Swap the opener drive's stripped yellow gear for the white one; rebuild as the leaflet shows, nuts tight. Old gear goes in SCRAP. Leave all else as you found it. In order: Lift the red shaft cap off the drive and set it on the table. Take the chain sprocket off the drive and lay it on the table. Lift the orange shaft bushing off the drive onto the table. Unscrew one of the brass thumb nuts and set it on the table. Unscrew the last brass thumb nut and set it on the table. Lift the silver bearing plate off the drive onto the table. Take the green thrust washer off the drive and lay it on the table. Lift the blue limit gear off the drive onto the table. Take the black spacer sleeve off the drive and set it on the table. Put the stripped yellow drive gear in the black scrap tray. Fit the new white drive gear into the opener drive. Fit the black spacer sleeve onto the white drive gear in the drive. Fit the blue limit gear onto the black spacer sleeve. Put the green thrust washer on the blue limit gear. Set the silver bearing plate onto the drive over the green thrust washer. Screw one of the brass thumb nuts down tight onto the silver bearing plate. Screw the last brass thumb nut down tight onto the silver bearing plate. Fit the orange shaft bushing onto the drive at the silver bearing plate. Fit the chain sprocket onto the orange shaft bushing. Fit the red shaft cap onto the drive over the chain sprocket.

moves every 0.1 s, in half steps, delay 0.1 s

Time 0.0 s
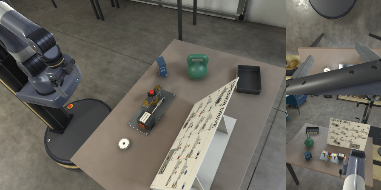C550 R394645400500600501532500595110e333553446

hold
R500494500
R500480500e500482500
R500462500e500464500
R500452500e500456500
R498452500e498458502
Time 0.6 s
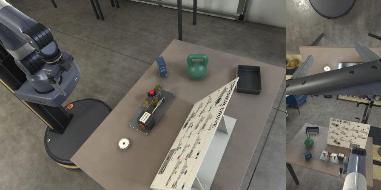C550 R394639400500600501532500595110e333549446

R498456500e498458500
R500468500e504458497
Re504472497
hold
hold
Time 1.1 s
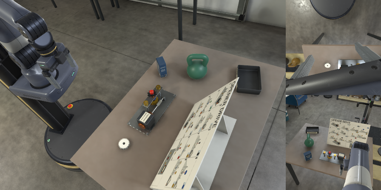C550 R394631400500600501532500595110e333539446

hold
hold
hold
B503503499
B509510497
B516517494
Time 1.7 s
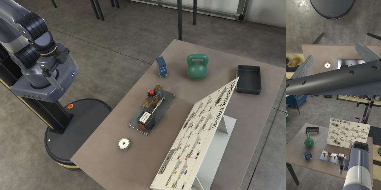C550 R395631400500600501532499595110e333539446

B522524492
B527529490
B532535488
B537540486
B540544484
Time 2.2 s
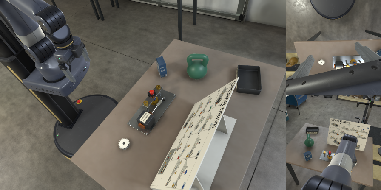C550 R411631407500600501536499593110e349539455

B543547483
B546549483
B548550482
B547550482
B548551482
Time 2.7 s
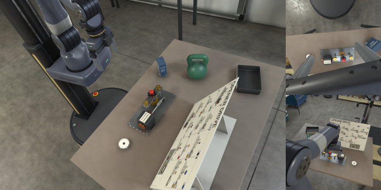C550 R440631418500600501542499591110e380539469

B545549483
B543547484
B541544485
B537539486
B531533488
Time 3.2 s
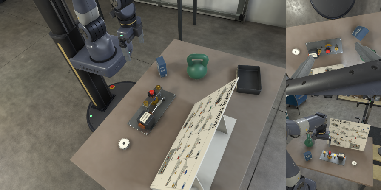C550 R469631427500600501547500588110e413539481

R494498497 B526529490
B521523492
B515517494
B509509497
hold
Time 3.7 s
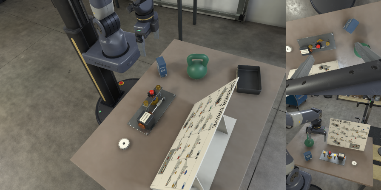C550 R483631430500600501550500587110e430539487

hold
hold
hold
hold
R496500479500502500460
R493502457498504500460
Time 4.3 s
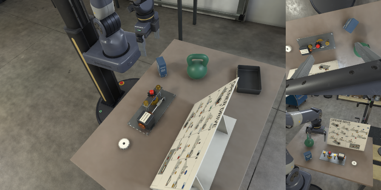C550 R483631430500600501550500587110e431539487

R490506434498506500460
R486510418500508500500
R486520414500510500500
R486530418500510500460
R491536444498506500460
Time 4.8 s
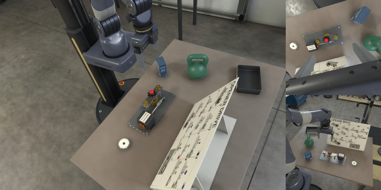C550 R481632414500600501555499584099e438541476

R495534471498504500460
R499520494498502502460
R498506498500502500466
R498500502500500500500
hold
